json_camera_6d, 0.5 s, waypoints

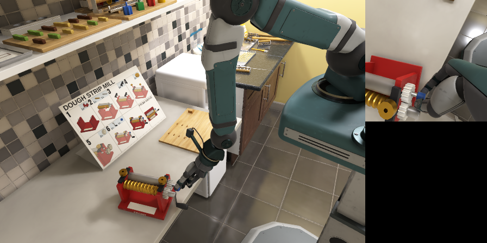R -12 215 796, -73 68 -6, 27 38 89, 4, tips 16 34 124, 16 60 125, 7 45 63. Base. Camera 1585, -8 -80 -59
{"arm": {"position": [-0.012, 0.215, 0.796], "rotation": [-0.622, -0.633, 0.461, 0.272, 0.377, 0.885], "gripper": 0.004, "thumb": [0.016, 0.034, 0.124], "index": [0.016, 0.060, 0.125], "middle": [0.007, 0.045, 0.063]}, "base": [0.000, 0.000, 0.000]}

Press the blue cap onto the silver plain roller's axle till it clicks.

{"arm": {"position": [-0.012, 0.208, 0.796], "rotation": [-0.616, -0.636, 0.465, 0.277, 0.378, 0.884], "gripper": 0.000, "thumb": [0.017, 0.045, 0.120], "index": [0.018, 0.048, 0.121], "middle": [0.007, 0.045, 0.063]}, "base": [0.000, 0.000, 0.000]}
